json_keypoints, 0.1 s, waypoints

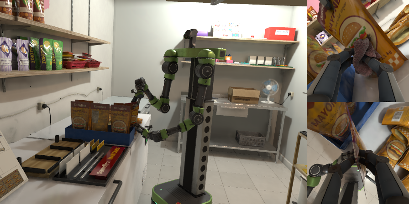R 469 -175 1080, 42 1 -91, 3 -100 0, 0, tips 0 -5 147, 12 7 147, -12 9 148. L 468 -140 914, 51 -79 33, -45 -58 -68, 1, tips 0 12 145, 12 -6 147, -12 -6 147. Base. Camera 1458 1575 1477, -55 -82 -17, -83 55 6
{"right": {"points": [417.6, -176.5, 1188.9, 468.2, -165.3, 1080.2, 468.8, -185.3, 1080.2], "thumb": [0.0, -5.2, 146.7], "index": [11.5, 7.0, 146.9], "middle": [-11.5, 8.7, 148.4]}, "left": {"points": [406.6, -45.0, 873.6, 463.5, -146.0, 906.5, 472.9, -133.9, 920.6], "thumb": [0.0, 12.3, 144.9], "index": [11.5, -5.8, 146.9], "middle": [-11.5, -5.5, 146.8]}, "base": [0.0, 0.0, 0.000]}

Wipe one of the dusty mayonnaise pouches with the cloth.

{"right": {"points": [417.1, -177.4, 1188.6, 467.5, -165.7, 1079.9, 468.0, -185.7, 1079.8], "thumb": [0.0, 16.2, 135.2], "index": [11.5, -9.1, 140.5], "middle": [-11.5, -9.1, 139.9]}, "left": {"points": [415.6, -49.8, 926.1, 475.3, -150.0, 956.2, 484.3, -138.5, 969.9], "thumb": [0.0, -10.7, 132.9], "index": [11.5, 13.2, 136.9], "middle": [-11.5, 12.9, 138.1]}, "base": [0.1, -0.1, 0.000]}
